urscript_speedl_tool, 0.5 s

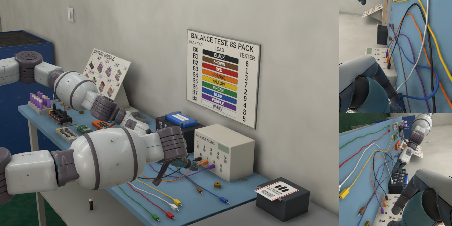R 62 613 1302, 63 62 47, -55 -8 83, 5, tips 21 40 153, 24 77 155, 9 54 93. L -53 716 1719, 65 62 44, -62 9 78, 0, tips 21 -44 153, 25 -70 156, 9 -56 78. Base. Camera 763, 0 32 95, 100 0 0

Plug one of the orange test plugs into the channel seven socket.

speedl(in_tool([0.000, 0.000, 0.000, 0.00, 0.00, 0.00]), a=5) # right
rq_move(244) # right
set_thumb([0.000, 0.000, 0.000]) # right
set_index([0.000, 0.000, 0.000]) # right
set_middle([0.000, 0.000, 0.000]) # right
speedl(in_tool([-0.017, -0.017, 0.048, 0.08, 0.01, 0.08]), a=5) # left
rq_move(255) # left
set_thumb([-0.003, 0.005, 0.001]) # left
set_index([-0.001, -0.008, 0.004]) # left
set_middle([0.000, 0.000, 0.000]) # left
set_base([0.000, 0.000, 0.000])
